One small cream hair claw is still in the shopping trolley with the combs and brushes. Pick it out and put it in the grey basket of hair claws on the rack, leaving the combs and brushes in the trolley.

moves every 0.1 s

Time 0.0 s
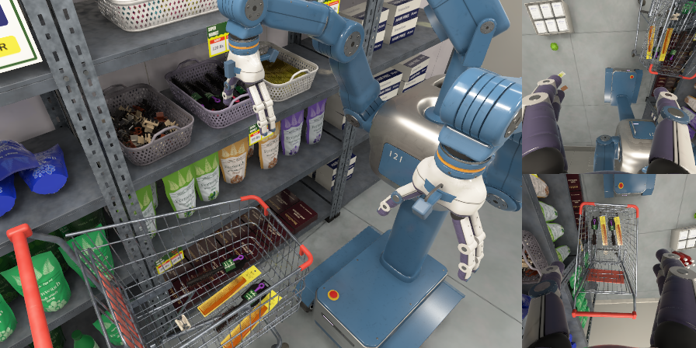C542 R492615426500600500563500423126t500425646i512574647m488574647e553590476 L564615339500600500437500577126t500575645i512426647m488426647e624590389

R504502503t500501500i500499500m500499500 L504501503
R501505501499504501500t500512500i500488500m500488500 L503500503
R497513499498510501500
R492522497497517502500t500510499i500490499m500490499
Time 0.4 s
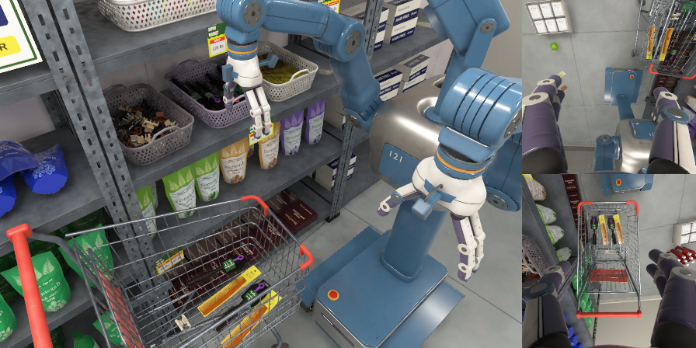C542 R491617426500600499559500419112t500435646i512564647m488564647e553590476 L564615339500600500437500577126t500575645i512426647m488426647e624590389

R489529496497524502500t500507499i500490499m500490499
R486535494496529502500t500506500i500489500m500489500
R483540492495533502500t500506500i500488500m500488500
R481542491494535502500t500506500i500488500m500488500
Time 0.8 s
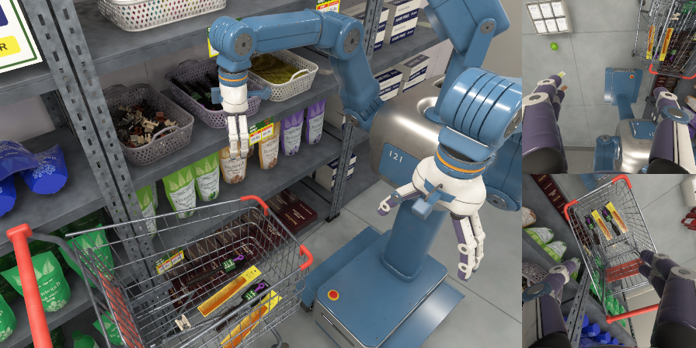C542 R485631422496600495523496403092t500443646i512551647m488551647e553589478 L564615339500600500437500577126t500575645i512426647m488426647e624590389

R479545490493537502500t500507500i500490500m500490500
R479545490493537502500t500508500i500495500m500495500
R480545490493538502500t500509500i500496500m500496500
R480544491492537501500t500509500i500498500m500498500
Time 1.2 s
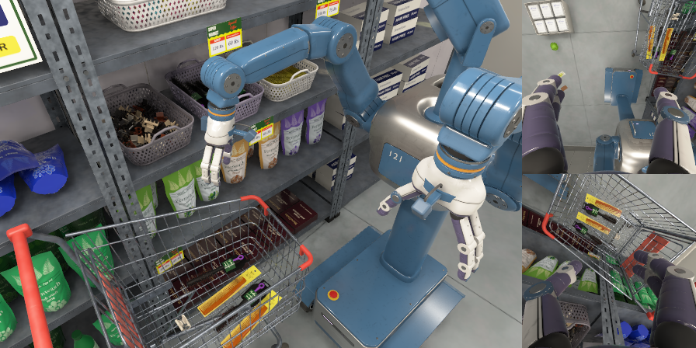C542 R474652417489599489465486407072t500453646i512542647m488542647e549592477 L564615339500600500437500577126t500575645i512426647m488426647e624590389

R480545491491537501500t500503500i500494500m500494500
R479546490491537500500t500502500i500499500m500499500
R480545490490536500500t500504500i500497500m500497500
R480545490490536499500t500502500i500502500m500502500
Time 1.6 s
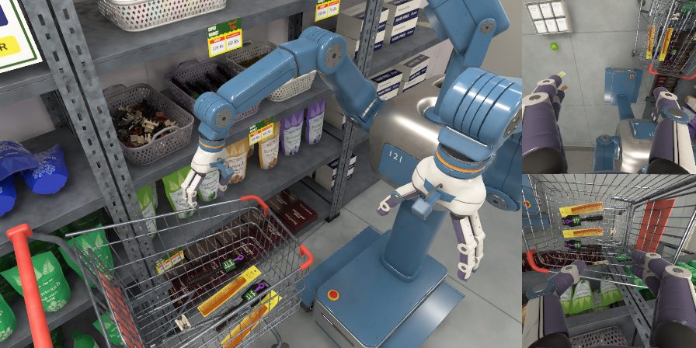C542 R465671412483597484424477440064t500458646i512539647m488539647e543597474 L564615339500600500437500577126t500575645i512426647m488426647e624590389

R480544490489536499500
R480544490489536499500
R479545491488536498500
R479546491487536497500
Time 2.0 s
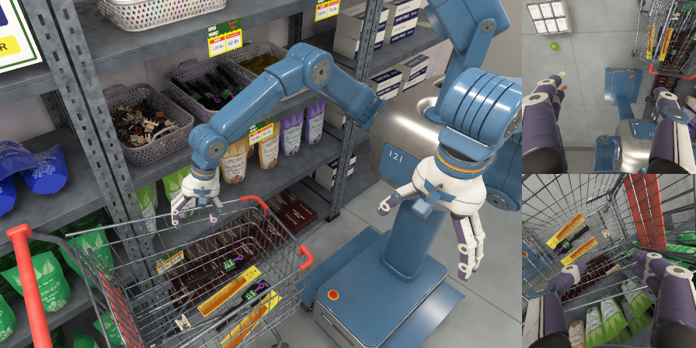C542 R457687408478595480405474482066t500458646i512541647m488541647e535605469 L564615339500600500437500577126t500575645i512426647m488426647e624590389

R479546491486536497500
R480546490486535497500
R480546490486534497500
R480548490485534497500
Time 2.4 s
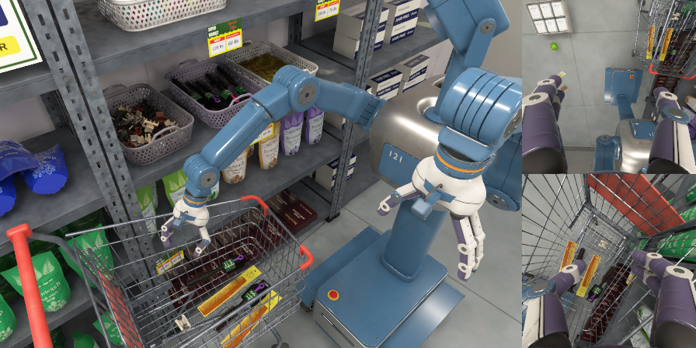C542 R448706403472593475408481535066t500458646i512541647m488541647e527618465 L564615339500600500437500577126t500575645i512426647m488426647e624590389

R481550490485533497500
R483551490485529498500
R486547491487522500500
R491538494490515501500
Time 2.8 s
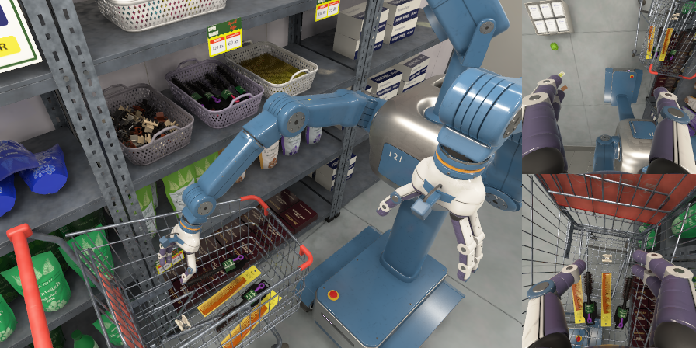C542 R439729398463588470431496573066t500458646i512541647m488541647e521634460 L564615339500600500437500577126t500575645i512426647m488426647e624590389

R495529496492510502500
R498517498495505502500
R501507501
R503500502
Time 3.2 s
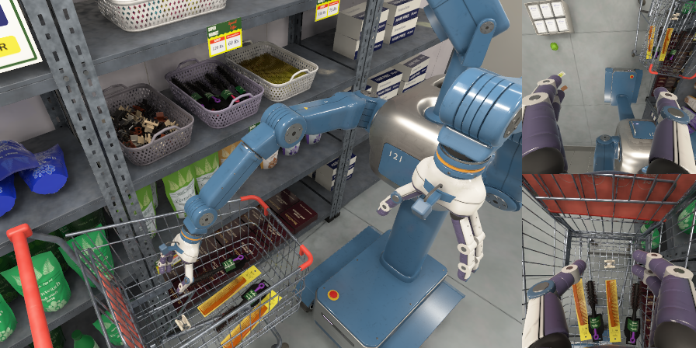C542 R437736396460586467436500577066t500458646i512541647m488541647e520642458 L564615339500600500437500577126t500575645i512426647m488426647e624590389

hold
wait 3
R503498503
R503497503
hold
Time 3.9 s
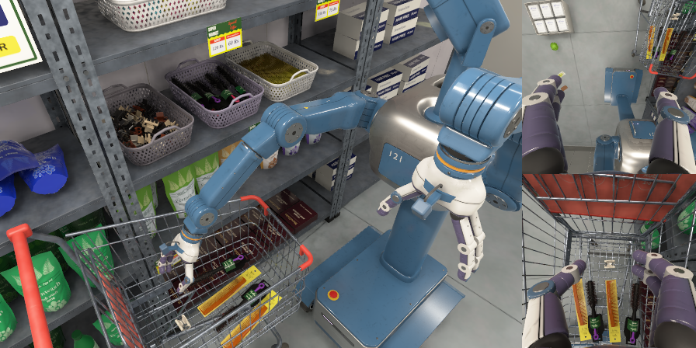C542 R437736396460586467436500577066t500458646i512541647m488541647e520641458 L564615339500600500437500577126t500575645i512426647m488426647e624590389

hold
hold
R503500503 L504503503
R503504503e497534495 L504507503e481522484
R503510502e497540495 L504512503e480529483
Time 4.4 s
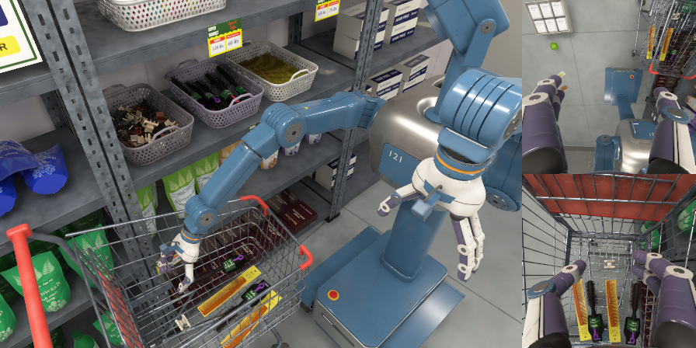C542 R437736396460586467436500577066t500458646i512541647m488541647e520642458 L564616340500600500437500577126t500575645i512426647m488426647e624590389

R503516502e497545495 L503518502e479537483
R503520502e497549495 L503523502e481537484
R503524502e497552495 L503527502e483535486
R503523503e497552495 L503526503e483535486
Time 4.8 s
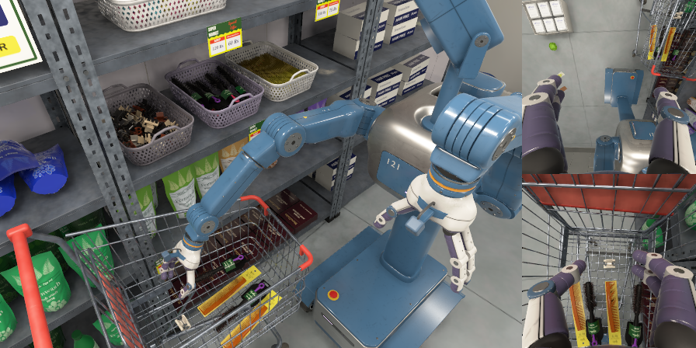C542 R437745396460586467436500577066t500458646i512541647m488541647e520651458 L564625339500600500437500577126t500575645i512426647m488426647e625598389

R503520503e497549496 L503523503e482536485
R502516502e497546496 L503520503e480537484
R503518502e497548496 L503521503e481537484
R503518502e498547496 L503520502e480538484
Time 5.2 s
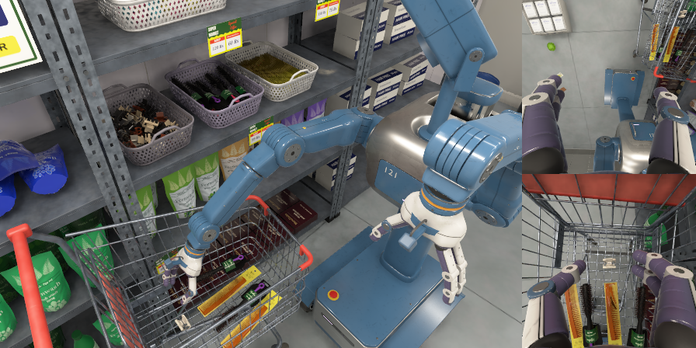C542 R437753396460586467436500577066t500458646i512541647m488541647e520659458 L564632340500600500437500577126t500575645i512426647m488426647e625606390

R503519503e497548496 L503522502e481537484
R502518503e497547496 L503521502e481536484
R503518503e497547496 L503521503e482536485
R503518502e498546496 L503520503e481537485
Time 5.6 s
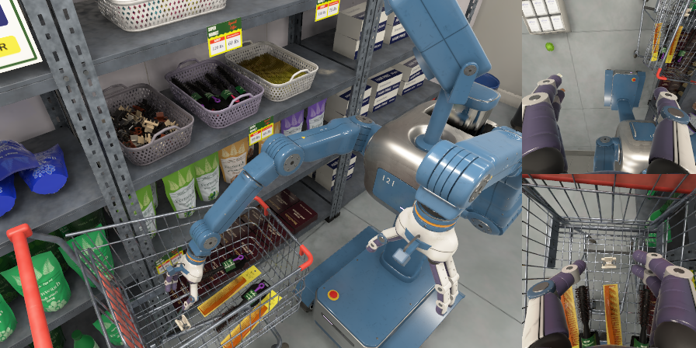C542 R437762396460586467436500577066t500458646i512541647m488541647e520668458 L564642339500600500437500577126t500575645i512426647m488426647e625614389

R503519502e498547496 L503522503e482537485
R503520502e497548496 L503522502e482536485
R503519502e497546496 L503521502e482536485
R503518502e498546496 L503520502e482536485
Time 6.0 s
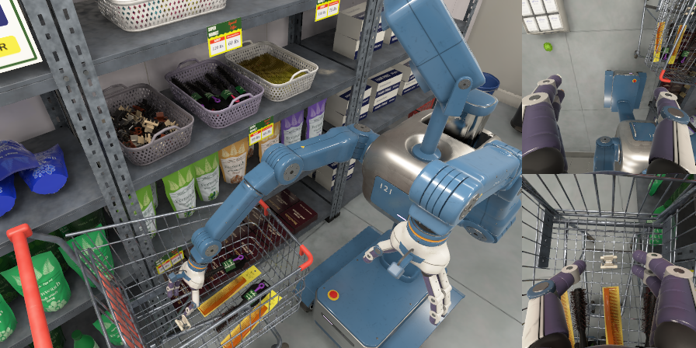C542 R437771396460586467436500577066t500458646i512541647m488541647e520677458 L564651340500600500437500577126t500575645i512426647m488426647e625623389

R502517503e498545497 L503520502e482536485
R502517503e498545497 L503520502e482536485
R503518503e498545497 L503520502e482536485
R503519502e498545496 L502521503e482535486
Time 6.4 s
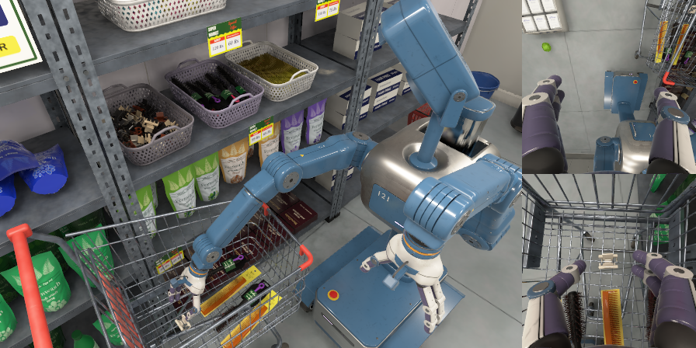C542 R437778396460586467436500577066t500458646i512541647m488541647e519685458 L564658339500600500437500577126t500575645i512426647m488426647e625631389

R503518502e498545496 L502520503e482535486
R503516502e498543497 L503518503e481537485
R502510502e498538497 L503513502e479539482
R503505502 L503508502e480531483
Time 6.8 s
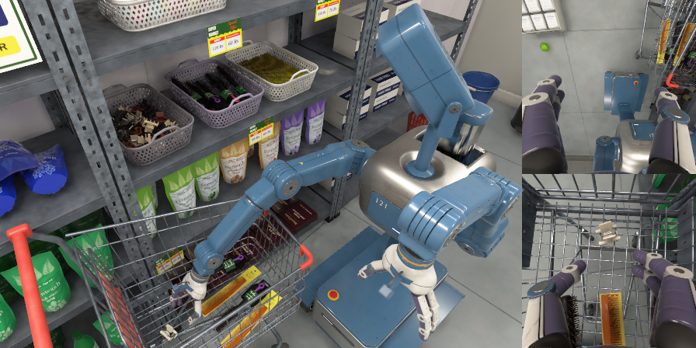C542 R437786396460586467436500577066t500458646i512541647m488541647e520693458 L564665340500600500437500577126t500575645i512426647m488426647e624640389

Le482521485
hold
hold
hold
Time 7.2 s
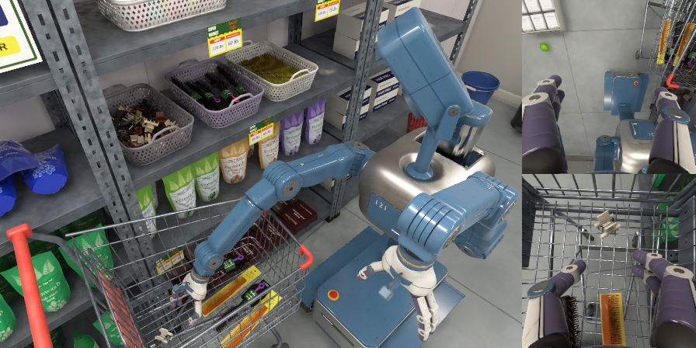C542 R437786396460586467436500577066t500458646i512541647m488541647e520693458 L564666340500600500437500577126t500575645i512426647m488426647e623642388

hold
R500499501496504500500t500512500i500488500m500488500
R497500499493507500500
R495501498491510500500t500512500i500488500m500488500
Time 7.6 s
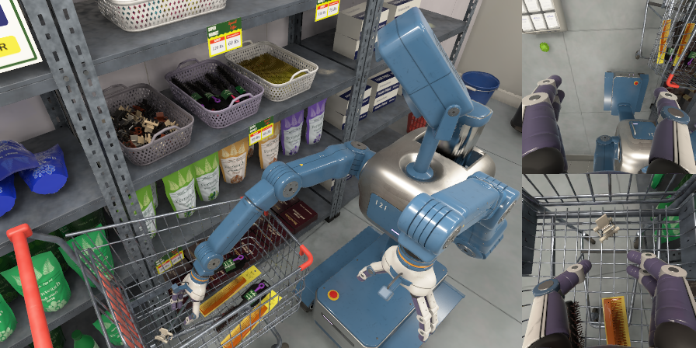C542 R436786395458584465441504581047t500468646i512532647m488532647e519694458 L564666340500600500437500577126t500575645i512426647m488426647e623642388

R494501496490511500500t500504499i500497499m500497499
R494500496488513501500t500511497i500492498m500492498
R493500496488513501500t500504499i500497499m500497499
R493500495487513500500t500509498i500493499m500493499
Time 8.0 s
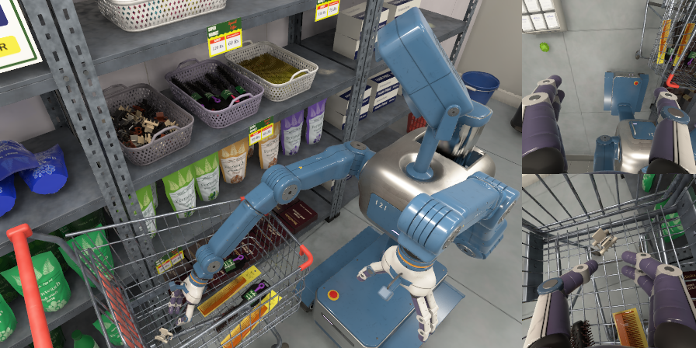C542 R432787393451577460457518588032t500476644i512525645m488525645e519697458 L564666340500600500437500577126t500575645i512426647m488426647e623642388

R493501495487514500500t500500501i500500501m500500501
R494501496488513501500t500496501i500501501m500501501
R494500496489512501500
R495500497490510500500
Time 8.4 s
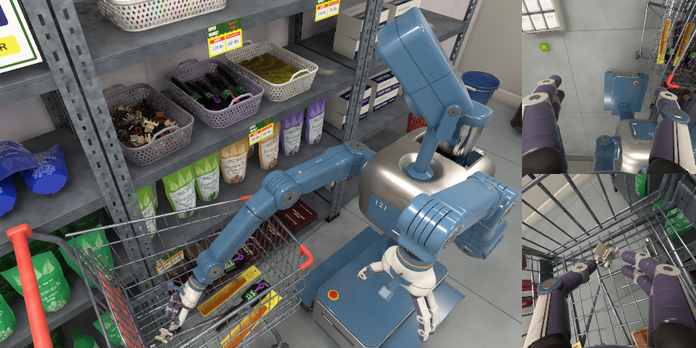C542 R428788390443571458473533591035t500474645i512525646m488525646e519702457 L564666340500600500437500577126t500575645i512426647m488426647e623642388

R497499498492509500500t500499501
R499499500493507501500
R499498500494505501500
hold
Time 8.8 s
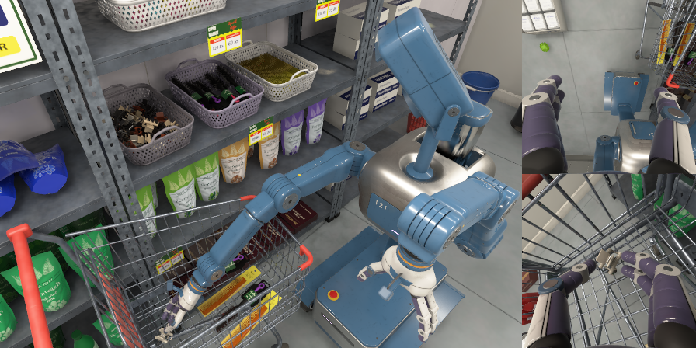C542 R425788388439567456481541589035t500473646i512525646m488525646e519705456 L564666340500600500437500577126t500575645i512426647m488426647e623642388

R503498502499502500500
R504498503
hold
R504499503t500506499i500496500m500496500
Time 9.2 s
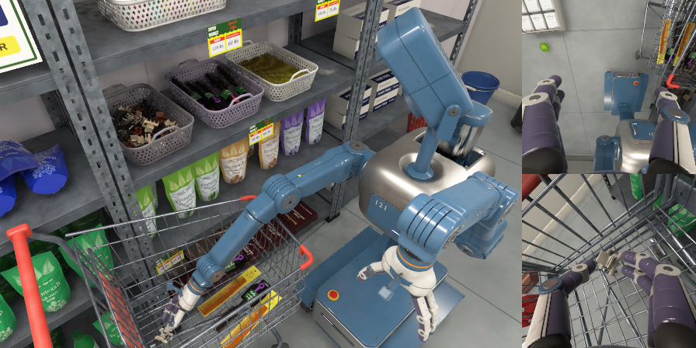C542 R425788388439567457482541589035t500473646i512525646m488525646e519705456 L564666340500600500437500577126t500575645i512426647m488426647e623642388

R503502502
R503505502t500505500i500496500m500496500
R502507502t500502500i500499500m500499500
R503507502t500507498i500495499m500495499
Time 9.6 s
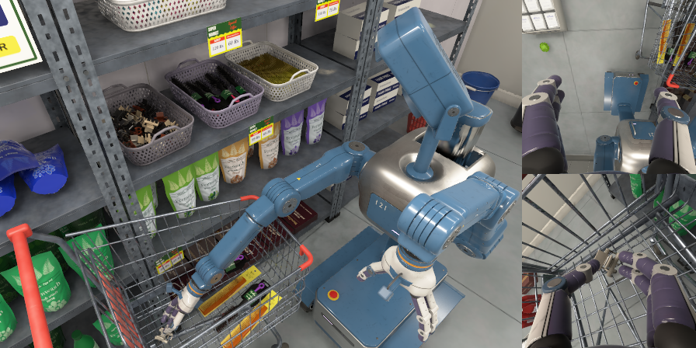C542 R424791388439567457482541589026t500479645i512522646m488522646e519709456 L564666340500600500437500577126t500575645i512426647m488426647e623642388

R504506503t500502500i500498500m500498500
R505505504500500501500t500506498i500495499m500495499
R505503504t500496501i500501501m500501501
R505502504t500496501
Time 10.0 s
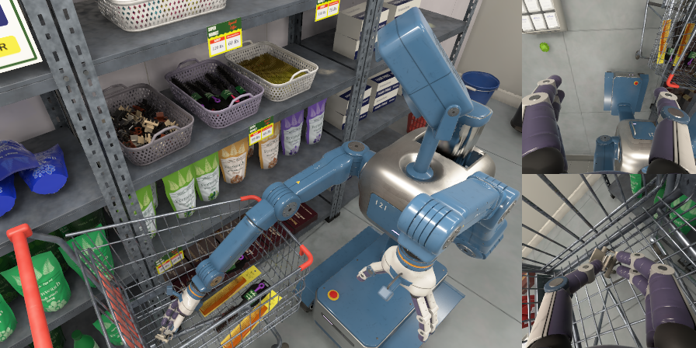C542 R424794388439566457482541589020t500482644i512519646m488519646e519714456 L564666340500600500437500577126t500575645i512426647m488426647e623642388

R505499504500500500500
hold
hold
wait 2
Rt500505500i500495500m500495500
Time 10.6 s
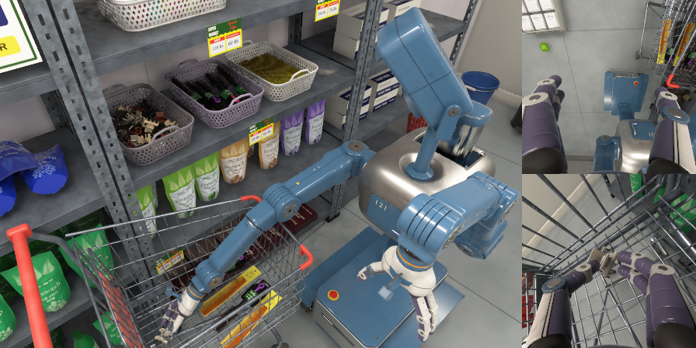C542 R424795387439567457482541589024t500479645i512520647m488520647e519715456 L564666340500600500437500577126t500575645i512426647m488426647e623642388

hold
Rt500505500i500495500m500495500
Rt500505500i500494500m500494500
Rt500505500i500495500m500495500
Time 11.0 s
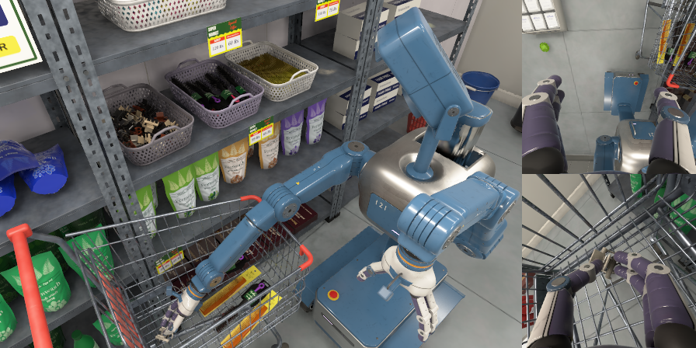C542 R424795387439567457482541589013t500485645i512514647m488514647e519715456 L564666340500600500437500577126t500575645i512426647m488426647e623642388

Rt500505500i500494500m500494500
Rt500500501i500494500m500494500
Rt500499500i500494500m500499500
Rt500504498i500498498m500497498
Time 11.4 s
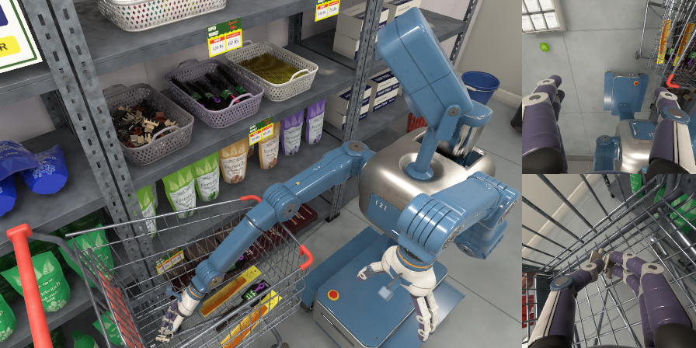C542 R424795388439567457482541589007t500486646i512509648m488510648e519715456 L564666340500600500437500577126t500575645i512426647m488426647e623642388

Rt500509496i500498498m500495497
Rt500512495i500496497m500492497
Ri500494497
Ri500493497m500492497
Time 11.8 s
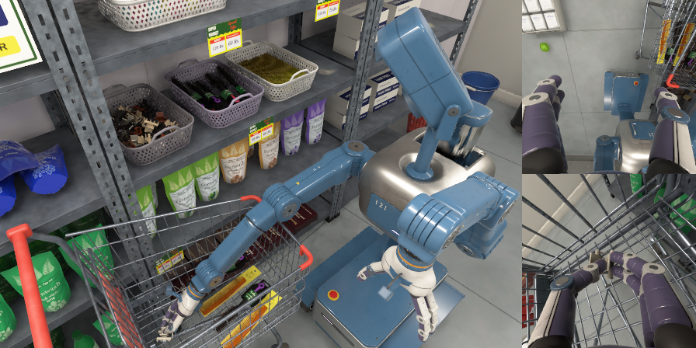C542 R424795388439567457482541589003t500489645i512509647m488510647e519715456 L564666340500600500437500577126t500575645i512426647m488426647e623642388

Rt500508497
hold
hold
R507490505501499500500
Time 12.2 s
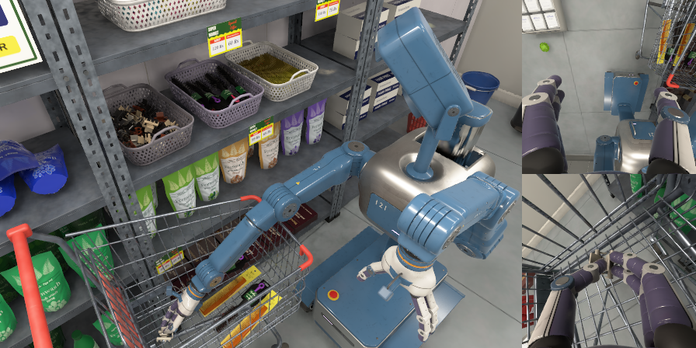C542 R424795387439567457482541589003t500489645i512509646m488510647e519715456 L564666340500600500437500577126t500575645i512426647m488426647e623642388

R508482506502499500500
R511473508504497499500
R514470511506495498500
R516467512509493496500
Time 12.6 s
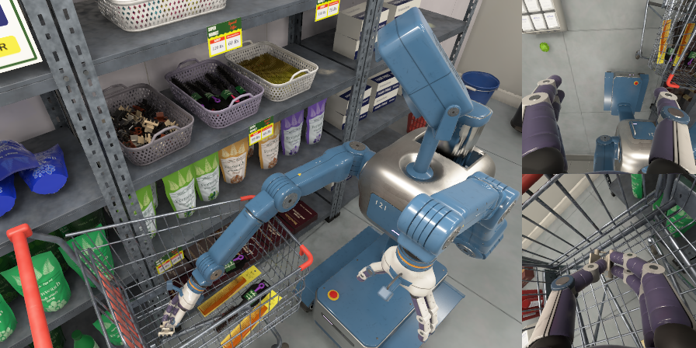C542 R427786389442569458478537591003t500490645i512509646m488510647e519701456 L564666339500600500437500577126t500575645i512426647m488426647e623642388

R518468513511492495500
R518470512511492495500
R516473512511492496500
R513477510509493496500
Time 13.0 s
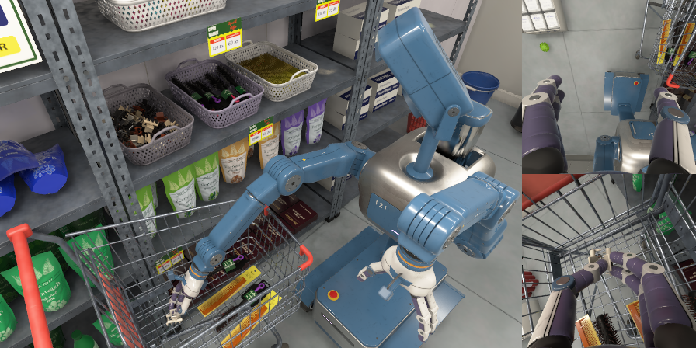C542 R433775394451579463470525592001t500491644i512509646m488508646e521686459 L564666340500600500437500577126t500575645i512426647m488426647e623642388

R511481508508495496500
R508488506505497498500
hold
hold
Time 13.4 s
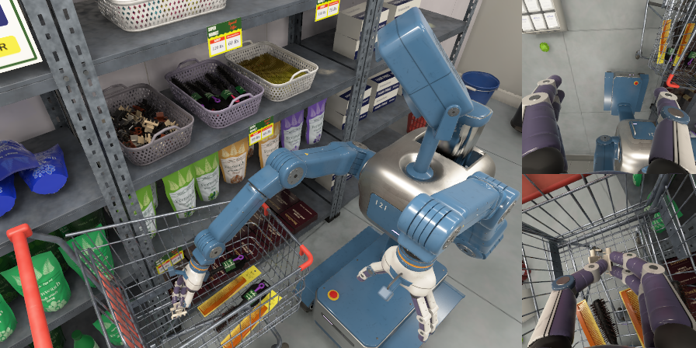C542 R436770396455583466466519592001t500491644i512509646m488508646e523682460 L564666340500600500437500577126t500575645i512426647m488426647e623642388

hold
hold
R503488507500501500500
R504477514500502500500
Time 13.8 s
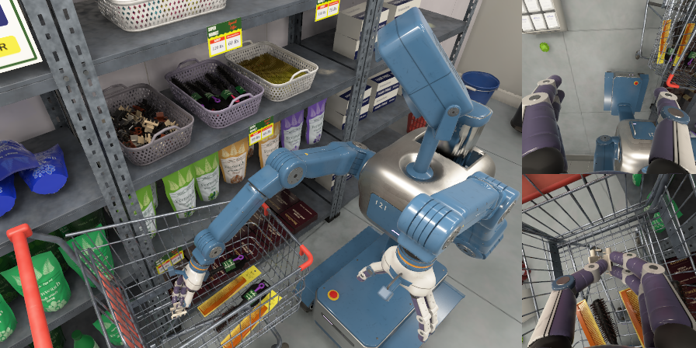C542 R436769396455583467466519592001t500491644i512509646m488508646e523680460 L564666339500600500437500577126t500575645i512426647m488426647e623642388

R505466520500503501500
R505462524501504501500
R505456527501505501500i500492497
R505453529501506501500
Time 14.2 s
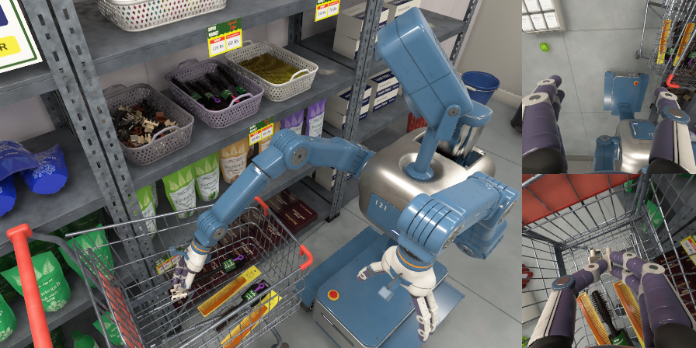C542 R437757404453582469470518594001t500491644i512509646m488508646e526667468 L564666340500600500437500577126t500575645i512426647m488426647e623642388

R506450530501506501500
R506450530502506501500
R506449529502507502500
R505450528503508502500
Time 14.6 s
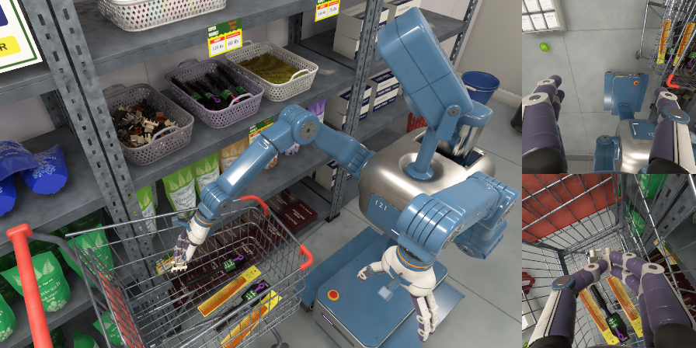C542 R439737415449582473477517596001t500490644i512508646m488508646e533653478 L564666340500600500437500577126t500575645i512426647m488426647e623642388

R505449527503509503500
R505449526503509504500
R505447525503510505500
R505447524504511505500
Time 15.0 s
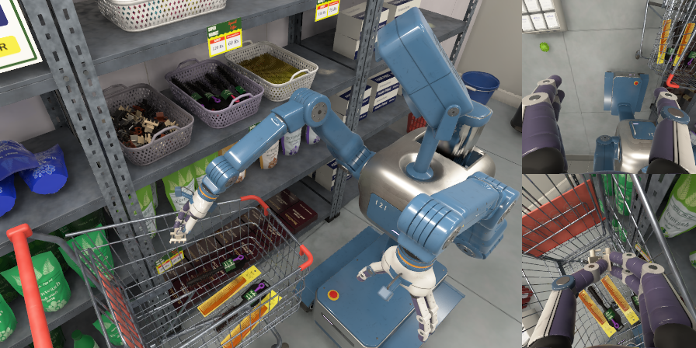C542 R441716426442580482488513598001t500490644i512508646m488508646e541644486 L564666340500600500437500577126t500575645i512426647m488426647e623642388

R505447524504511505500
R505447523504511505500
R505447523504512506500
R505447523504512506500
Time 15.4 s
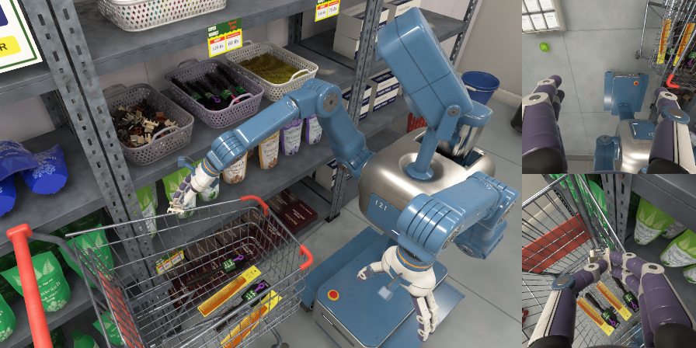C542 R442695435435576495502508600001t500490644i512508646m488508646e549639489 L564666340500600500437500577126t500575645i512426647m488426647e623642388

R505448523504511506500
R505449523504511507500
R504450524504511507500
R502451524504510507500
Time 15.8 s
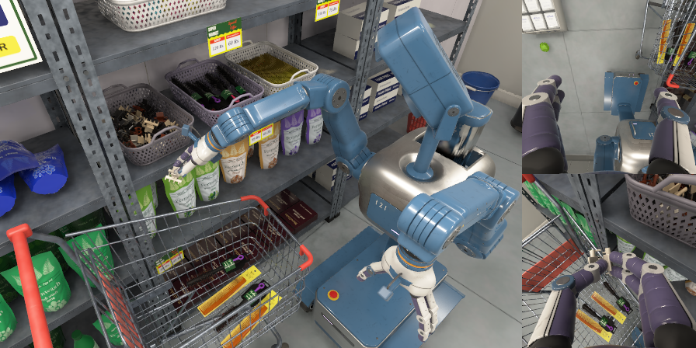C542 R443671446428569512519503598001t500490644i512508646m488508646e554637490 L564666340500600500437500577126t500575645i512426647m488426647e623642388

R501454524503509507500
R500459522503509506500
R499468520503508505500
R497474519503507505500
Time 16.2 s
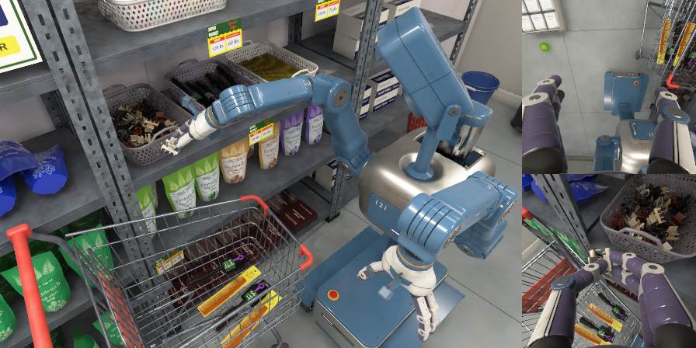C542 R443654455425562523530501595001t500490644i512508646m488508646e554637489 L564666340500600500437500577126t500575645i512426647m488426647e623642388

R496480518502505504500
R497484515502504503500
R499491509
hold
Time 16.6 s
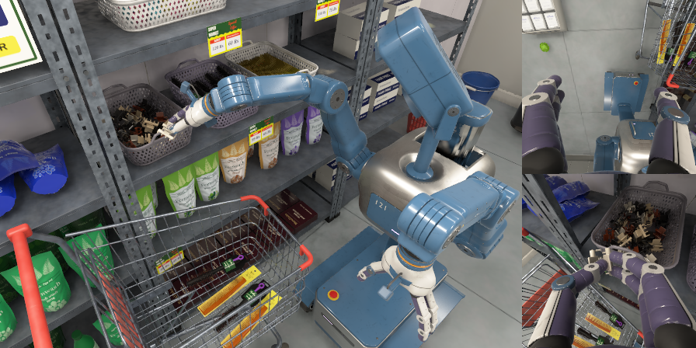C542 R441647460424558529535500594001t500490644i512508646m488508646e552637489 L564666340500600500437500577126t500575645i512426647m488426647e623642388

R501500502500500501500
hold
R502500502
hold
hold
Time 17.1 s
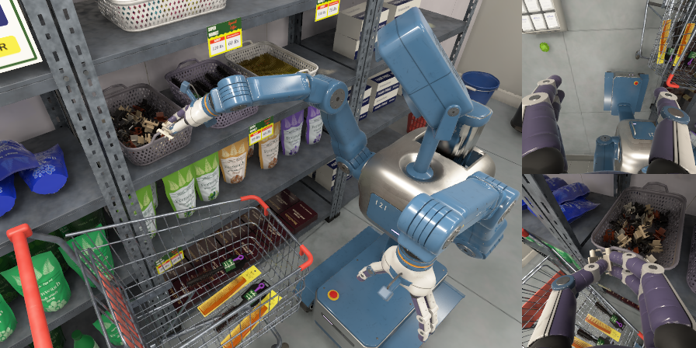C542 R440647460424558529536500593001t500490644i512508646m488508646e552637489 L564666339500600500437500577126t500575645i512426647m488426647e623642388

hold
R503501502
hold
hold
hold
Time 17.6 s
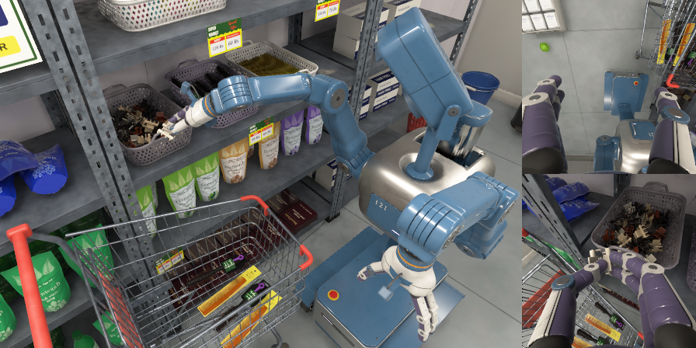C542 R441647460424558529535500593001t500490644i512508646m488508646e552637490 L564666340500600500437500577126t500575645i512426647m488426647e623642388

R495499509500500501500
R487498518
R479497526501499502500
R476497529501499503500
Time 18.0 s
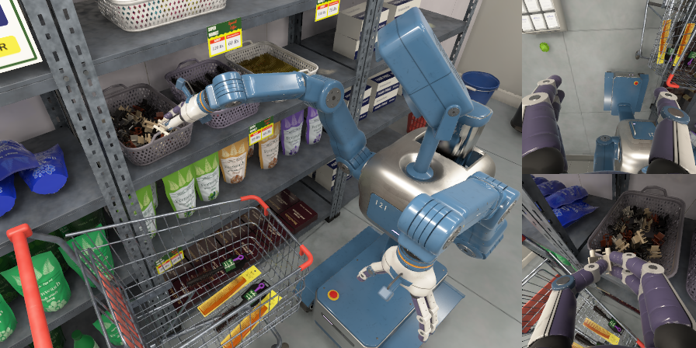C542 R437647465423557529535500594001t500490644i512508646m488508646e549638492 L564666339500600500437500577126t500575645i512426647m488426647e623642388

R473496533501499503500
R471496535501499503500
R470501537501499503500
R470507537501498503500
